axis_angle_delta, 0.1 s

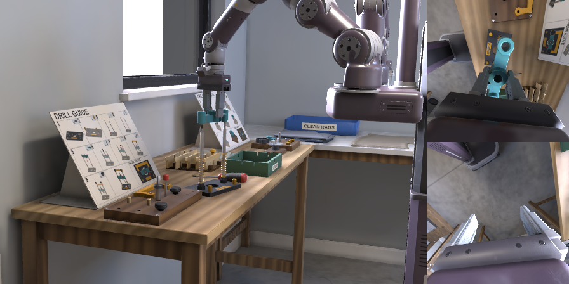R 51 -462 305, 0 0 -100, 96 -27 0, 94. L 508 54 246, 1 0 -100, 96 -28 0, 38. Base. Camera -83 1644 407, 34 -93 -15, -94 -35 2

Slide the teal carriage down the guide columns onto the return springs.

right position: 0.0 0.0 0.0
left position: -0.2 0.0 -0.6; rotation: -0.18 0.98 0.08 0.3; gripper: 2.7
base: 0.0 0.0 0.0
